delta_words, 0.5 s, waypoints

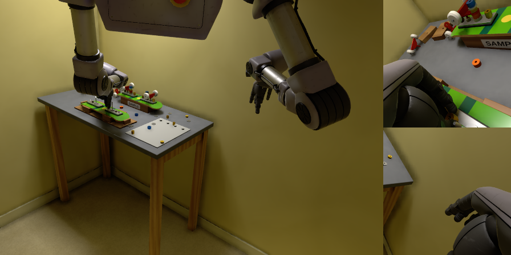R 286 343 978, 0 100 0, 9 0 100, 96, tips 15 -12 123, 26 105 124, 5 106 125, -16 106 122, -40 102 103. L -385 500 1258, 0 100 0, 41 0 -91, 8, tips 15 -35 125, 21 -57 126, 5 -58 126, -11 -40 65, -27 -37 59. Base. Camera 1348, 4 43 90, 100 -8 0

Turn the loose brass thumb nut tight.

R right 0 L left 2 down 1 near 1 cw 45 close 8t502482494i499510497m500507497r500500497l500500497 B500500500
